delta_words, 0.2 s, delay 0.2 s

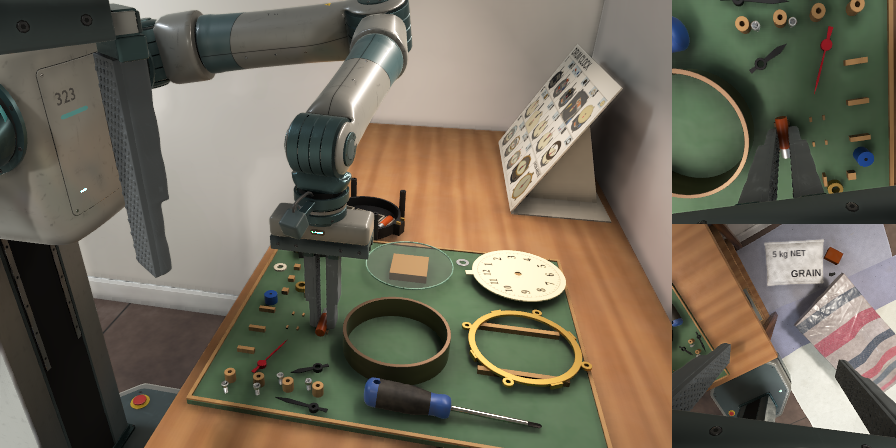R -157 159 214, 0 100 0, -74 0 -68, 128. L -19 483 609, 0 100 0, -98 0 21, 13. Base. Camera 508, 0 48 88, 100 0 0

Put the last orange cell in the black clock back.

R right 0 tipaway 0 L up 27 ccw 2 close 13 B500500500
